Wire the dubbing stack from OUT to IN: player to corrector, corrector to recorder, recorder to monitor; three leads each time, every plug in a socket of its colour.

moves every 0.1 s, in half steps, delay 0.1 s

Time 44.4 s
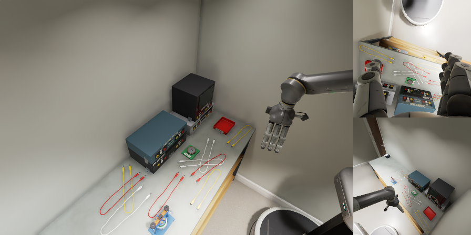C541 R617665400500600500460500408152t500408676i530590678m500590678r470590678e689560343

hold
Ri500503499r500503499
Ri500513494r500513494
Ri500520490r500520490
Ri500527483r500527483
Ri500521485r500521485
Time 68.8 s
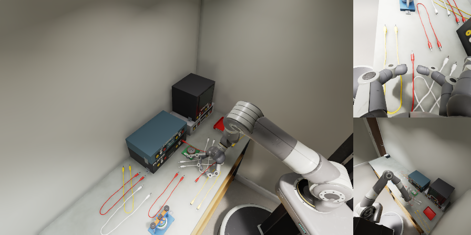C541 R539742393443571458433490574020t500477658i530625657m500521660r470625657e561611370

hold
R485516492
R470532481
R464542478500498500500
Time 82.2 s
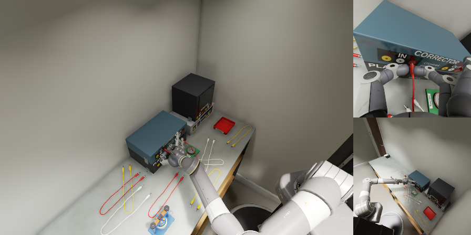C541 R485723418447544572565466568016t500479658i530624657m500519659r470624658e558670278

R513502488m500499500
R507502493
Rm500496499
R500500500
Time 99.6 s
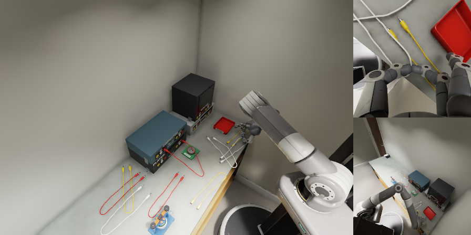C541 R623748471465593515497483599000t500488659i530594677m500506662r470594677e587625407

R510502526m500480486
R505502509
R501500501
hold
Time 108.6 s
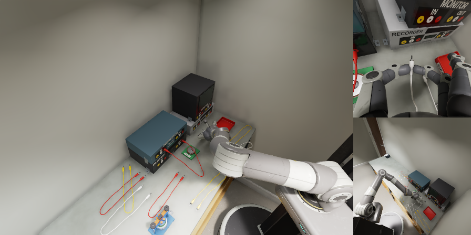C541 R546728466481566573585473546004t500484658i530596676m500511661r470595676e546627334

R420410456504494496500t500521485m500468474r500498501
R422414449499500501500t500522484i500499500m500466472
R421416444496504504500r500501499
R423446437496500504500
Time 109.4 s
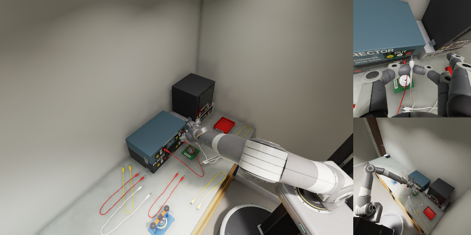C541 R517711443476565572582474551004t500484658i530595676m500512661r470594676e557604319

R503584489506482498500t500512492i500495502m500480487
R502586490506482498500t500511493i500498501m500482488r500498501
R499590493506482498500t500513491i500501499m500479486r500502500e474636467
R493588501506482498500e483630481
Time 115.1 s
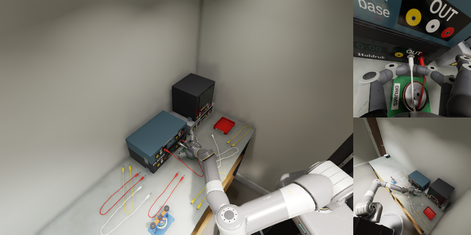C541 R511746447450548572565466567017t500479658i530618663m500519660r470616664e552689301

hold
R500500500501498501500i500505496
Rr500501499
Rt500501500i500503497m500499500
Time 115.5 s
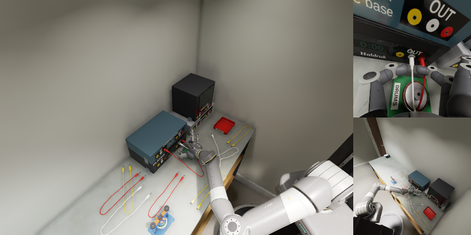C541 R511746447448545572565466568017t500479658i530621660m500519660r470624657e555695300

Rt500505500i500501499m500495500
R499498499
Rt500505500m500495500
Rt500504500m500495500
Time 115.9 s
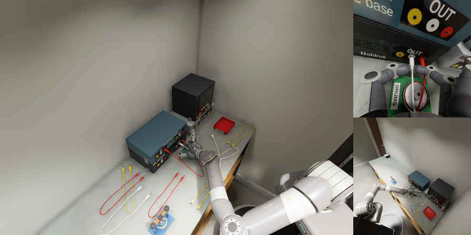C541 R511746447447545572564466568011t500482658i530625657m500516660r470623659e555695300

Rt500504500m500495500
R501500501t500504500m500495500
Rt500504500m500498500
Rt500504500m500500499
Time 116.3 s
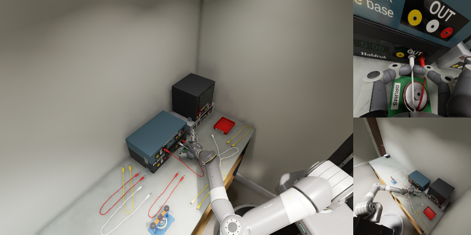C541 R511746447447545572565466568000t500487658i530625657m500510661r470623659e555695300

Rt500504497i500498501m500491495r500501499
Rt500512491i500495505m500478485r500498501
Rt500519485i500493506m500467475r500495504
R501500501i500492506m500467474r500492506
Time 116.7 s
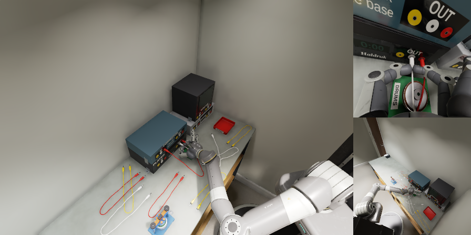C541 R511746447447545572564466568000t500487658i530622659m500510660r470619662e555695300

Rt500517488i500492506m500471479r500492506
R497500503t500515490i500492506m500475483r500492506
R491500502t500512492i500492505m500479487
R487500503t500514490i500492505m500476484r500499501
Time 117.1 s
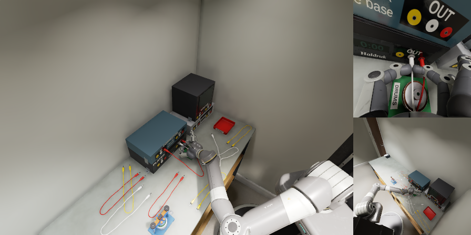C541 R511746447448545572564466568000t500487659i530612667m500510661r470607671e555695300

R486500505t500516489i500492505m500473481r500501499
R484500506t500518487i500492505m500470478
R481502509t500520485i500492505m500467474
R478502511t500522483i500494503m500464471r500504497
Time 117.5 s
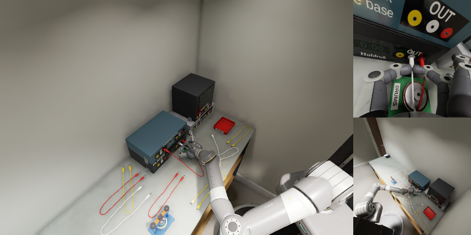C541 R511746447448545572565465568000t500488658i530602673m500510661r470603673e555695301

R474502513
R472502514t500522484
R469502517i500498501
hold
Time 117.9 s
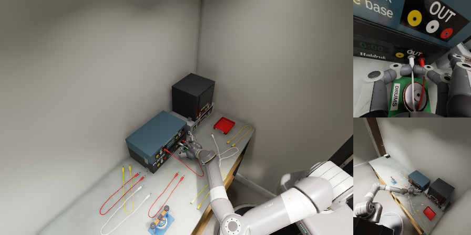C541 R511746447448545572565465568000t500488658i530597676m500511660r470602674e555694301

R469502517
hold
hold
R475502511
R481502506
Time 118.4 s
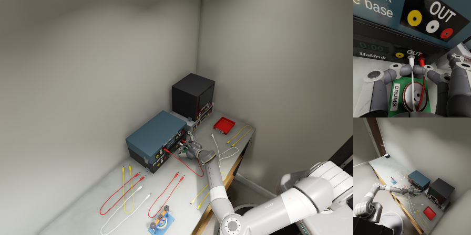C541 R511746447448546572565465568000t500487658i530596676m500511660r470602674e555694301

R487502503
R490504504
R490504504
hold
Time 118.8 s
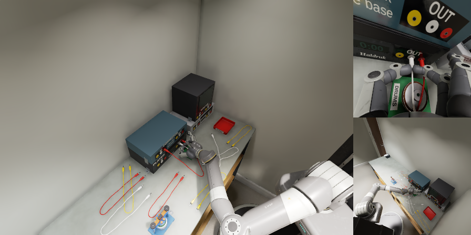C541 R511746447448545572565465568000t500487658i530596676m500510661r470602674e555695301

R484504506
R480504510
R475504511
R471504515
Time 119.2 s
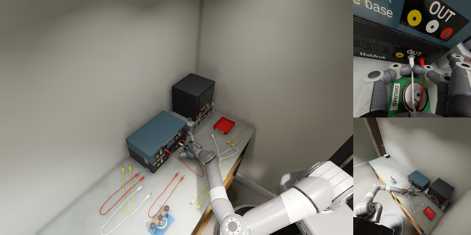C541 R511746447448545572565465568000t500487658i530596676m500511661r470602674e555695301

R468504518
R463504519
R469508519
hold
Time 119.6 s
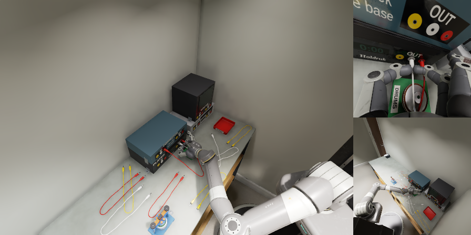C541 R510745448448545573565465568001t500488657i530596676m500512660r470602674e554694301

hold
R485508513t500519488i500502498m500467476r500508495
R497506505t500508494i500514492m500482488
R500506506t500494500i500517491m500502498r500516489
Rt500490501i500521486m500510500r500519485
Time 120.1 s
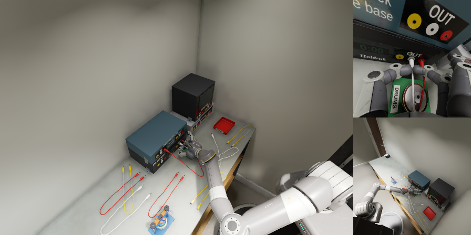C541 R510745448448545572565466568000t500488657i530599674m500511660r470605672e554694301

R498504504t500489502i500515489m500512501r500515488
R499498499500502500500t500489502i500511491m500509501r500509492
R506480489496510498500t500495501i500510491m500503500e492470483
R518464484492518497500t500499500i500505496e486444472
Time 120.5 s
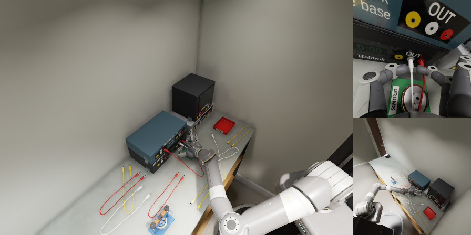C541 R510745448449546573566466567021t500476658i530621660m500521660r470624658e554692300

R520468495490528495500t500501500i500502498e474416486
R519480512488534495500e464394511
R519486521485538495500t500501500e460374530
R531488526485538495500e465376545
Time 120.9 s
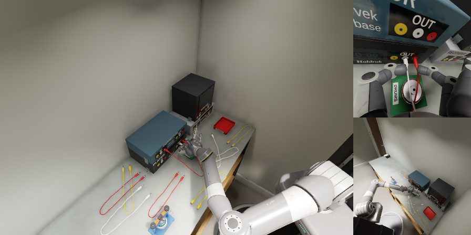C541 R514740448463552577576469557021t500476658i530624657m500521660r470625657e549678299

R551488533485536495500e471378561
R563490538486536496500
R580490544487534498500e487390584
R598492550489532499500e495416588
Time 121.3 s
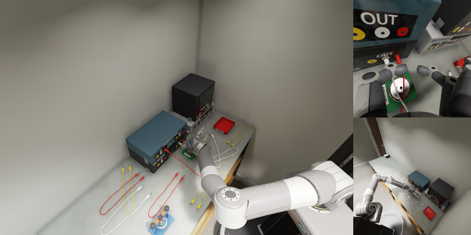C541 R527737456489562578590472535021t500477658i530625657m500521660r470625657e543648316

R613502549487532501500e500424594
R615508545486530502500e508426605
R608514537486526502500e514436600
R596514530487522501500
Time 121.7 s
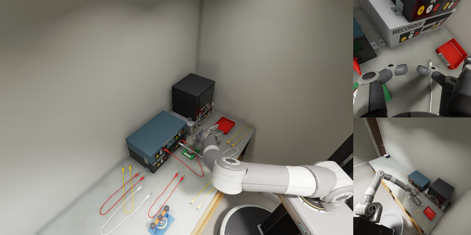C541 R548738465504568573595475518021t500477658i530625657m500521660r470625657e543637331

R574514520490516501500
R550512514491512502500
R529508506
hold
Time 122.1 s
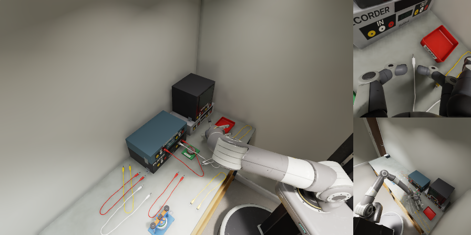C541 R565741470512574566597478507021t500477658i530625657m500521660r470625657e546629347

hold
hold
R504518510
R507536520501500501500
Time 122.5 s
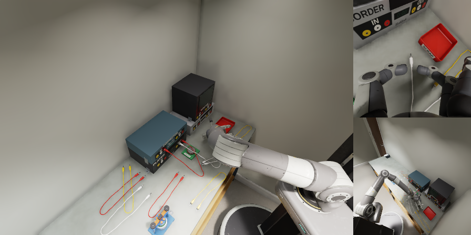C541 R566741470513574566597477507021t500477658i530625657m500521660r470625657e546629347

R506546524
R506548522
R507540517
R508530512
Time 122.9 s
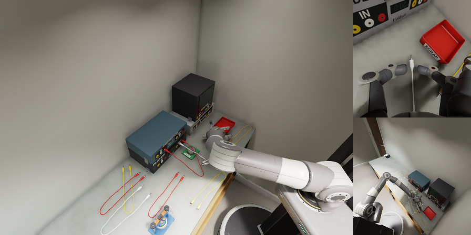C541 R567751474512574566597478507021t500477658i530625657m500521660r470625657e544642349

R501516504
hold
Rt500500501
R501506499
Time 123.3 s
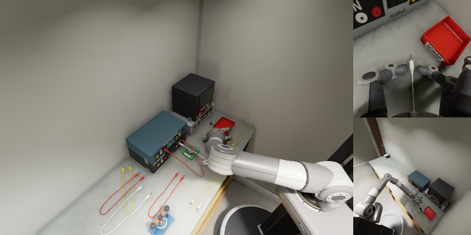C541 R568754476512574566598479507020t500478657i530625657m500521660r470625657e543647350

Rt500503501m500496500
Rt500504500m500495500
R503506500t500505500m500495500
Rm500495500
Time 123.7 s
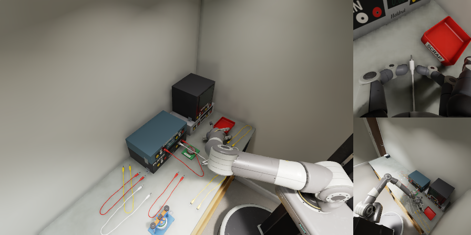C541 R568754476511574566598479507014t500480658i530625657m500517660r470625657e543648350

Rt500503500m500495500
Rt500503500m500495500
Rt500504500m500495500
Rt500504500m500495500
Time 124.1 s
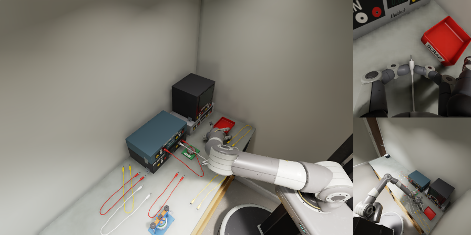C541 R568754476511574566598479507005t500483658i530625657m500512660r470625657e543648350

Rt500503498i500499501m500494496r500499501
Rt500511493i500494505m500481487r500494505
Rt500518487i500493506m500470476r500493506
Rt500521485i500492506m500467473r500492506
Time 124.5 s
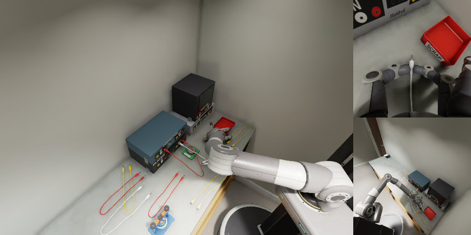C541 R568754476512574566598479507004t500484658i530621660m500511660r470622659e543648350

Rt500523484i500492506m500466472r500492506
Ri500492506m500465472r500492506
Ri500492505r500492505
Ri500492505r500492505
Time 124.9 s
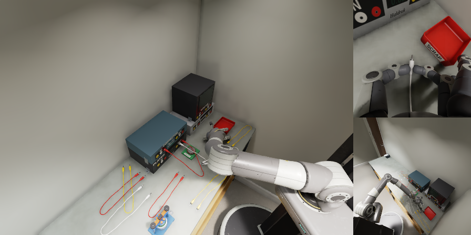C541 R568754476512574566597479507004t500484658i530612667m500511661r470612667e543648350

R501504499500500500500i500492505r500492505
Ri500492505r500492505
Ri500492505r500492505
Ri500494503r500493504
